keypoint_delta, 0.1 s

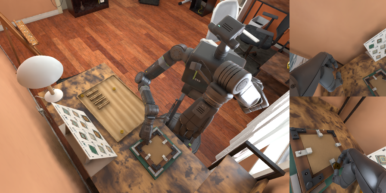R 109 1094 453, 0 100 -1, -24 0 -97, 10, tips 18 29 106, 20 64 108, 7 44 70, -10 40 62, -21 40 56. L 174 524 259, 0 100 0, 75 0 66, 6, tips 17 -32 106, 18 -62 108, 6 -43 74, -10 -41 66, -22 -39 59. Base. Camera 1145, 7 81 59, 100 -8 0

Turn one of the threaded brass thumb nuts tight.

R501501500497499490502499510t501518491i501482490m500500497r500500497l500500499 L500500500496500497503500503t500500501i500500500m500500500r500500500l500500500 B500500500
